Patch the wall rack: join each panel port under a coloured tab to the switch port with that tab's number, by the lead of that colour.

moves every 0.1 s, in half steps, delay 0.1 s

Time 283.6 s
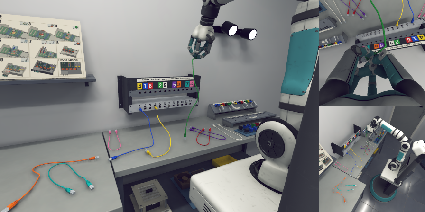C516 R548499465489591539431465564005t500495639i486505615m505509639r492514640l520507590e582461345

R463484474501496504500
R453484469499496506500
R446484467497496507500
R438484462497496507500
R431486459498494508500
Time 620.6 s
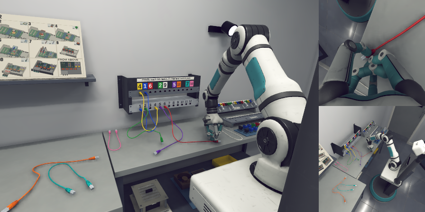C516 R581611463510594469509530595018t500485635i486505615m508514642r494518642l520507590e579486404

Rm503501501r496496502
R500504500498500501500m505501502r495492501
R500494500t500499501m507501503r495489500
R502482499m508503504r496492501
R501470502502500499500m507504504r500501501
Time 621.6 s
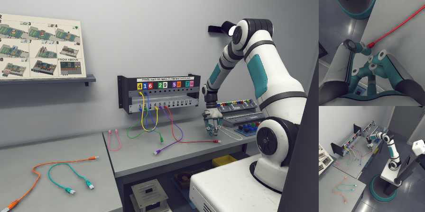C516 R580603465512595473509526596018t500484637i486505615m511515647r490514646l520507590e579482400

Rt500499501
Rt500499502m499499500
hold
Rt500499502
Rt500498502
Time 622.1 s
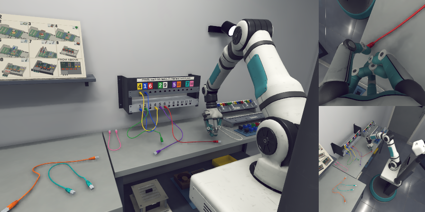C516 R580603465512595473509527596017t500483639i486505615m510513647r490514646l520507590e579482401

R501486504506498498500t500498502
R499468513514496495500t500498502
R495454521520494494500
R492452527524492493500t500502497
R492450532526490492500t500501498
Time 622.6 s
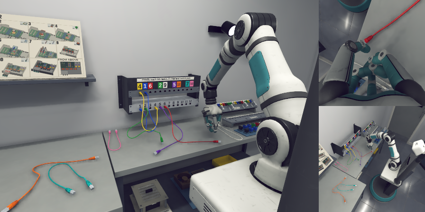C516 R580598468515597481507518598019t500480643i486505615m510513647r490514646l520507590e578479396

R494450531526490492500
R496464522518492495500t500501498
R498484508
R500498500502500499500
Rt500502497
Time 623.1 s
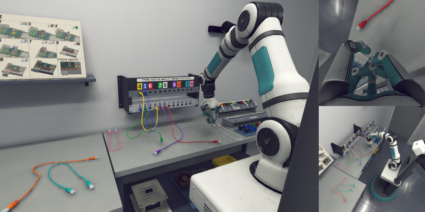C516 R578588475521598500500500600017t500483639i486505615m510513647r490514646l520507590e577474389

hold
R503498498
hold
R502498499
Rt500507496i521493523m495494486r505493486l481493538
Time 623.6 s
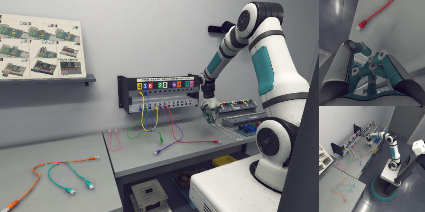C516 R578589475521598500501500600016t500485636i486505615m510513647r490514646l520507590e577474389

Rt500503497i579475537m498498489r502498490l425475563
Rt500498498i623461511m501502490r499501490l375459541
Rt500495497m505507497r495506496
Rm503504497r497504497
Rm502503498r498503498
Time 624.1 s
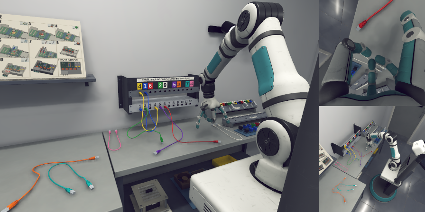C516 R578588475521598500501500600017t500484633i599468640m510514635r490514634l409471644e577474389

Ri509497493l488496491
Rl491497493
Ri502499499
Rl495498496
hold
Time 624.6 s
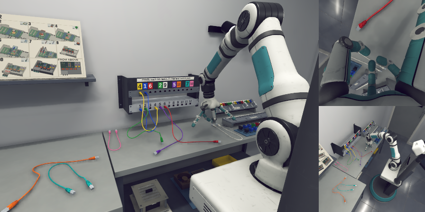C516 R578588475521598500501500600022t500481633i613463629m511515633r489515632l390464631e577474389

hold
Ri503499496l499500498
Ri493502506l509503507
Ri492503507l517506513
Ri494502505l518506512
Rl518506511
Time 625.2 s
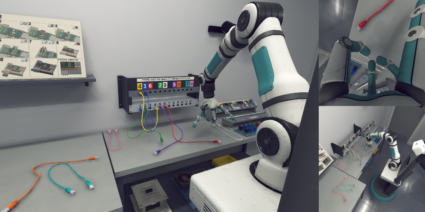C516 R578589475521598500501500600022t500481633i606465635m511515633r489515632l394466635e577474389

Ri502499498l519506509
Rl520506508
Rl520506507
Rl520507505
Rl521507503
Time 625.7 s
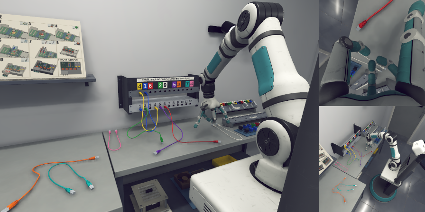C516 R578589475521598500501500600022t500481633i601467639m511515633r489515632l423475649e577474389

Rl521507502
Rl521507500
Ri506498495l520507499
Ri499500500l520507497
Ri495502504l520506496
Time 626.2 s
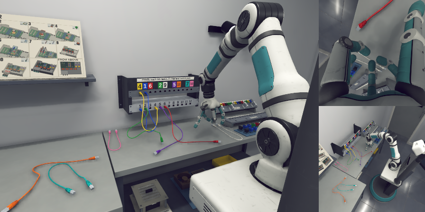C516 R578589475521598500501500600022t500481633i602467639m511515633r489515632l454485652e577474389

Ri481506511l519506495
Ri481506510l519506493
Ri480507509l518506492
Ri480507507l517506491
Ri479507506l517505490
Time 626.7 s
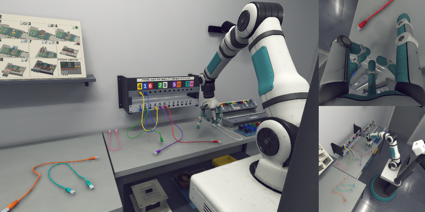C516 R578589475521598500501500600021t500481633i582473650m511515633r489515632l482494644e577474389

Ri479507504l516505488
Ri479507503l515505488
Ri479507501l514505487
Ri479507499l513504486
Ri479507498l512504485
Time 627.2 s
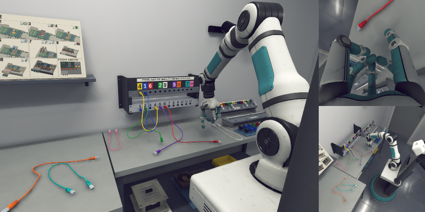C516 R578589475521598500501500600021t500481633i554482656m511515633r489515632l504501630e577474389

R502502496i479507496l510504484
R501518487500498500500i480506495l508503486
R500536476500496500500i480506494l505502488
R501544470500496500500i481506492l503501490
R501542470500496500500i481506491l501500492
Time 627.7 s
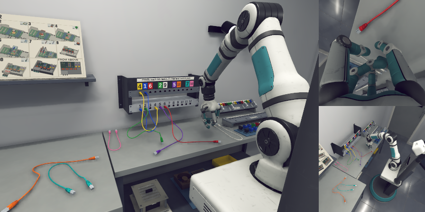C516 R578593472521598500499500600022t500481633i521493651m511516633r489515632l520507607e577474389

R500526483i482506490l500500493
R500508493i483506488l499499494
Ri484505487l499500494
Ri488504489
Ri492503491
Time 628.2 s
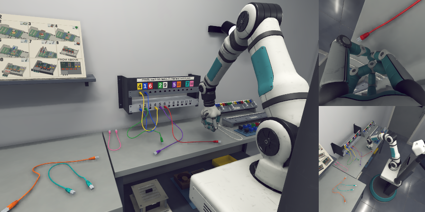C516 R578599469521598500498500600022t500481633i494502636m511516633r489515632l520507596e577474389

Ri495502492l500500499
Ri496502493
Ri497502493
Ri497502493
Ri497502493
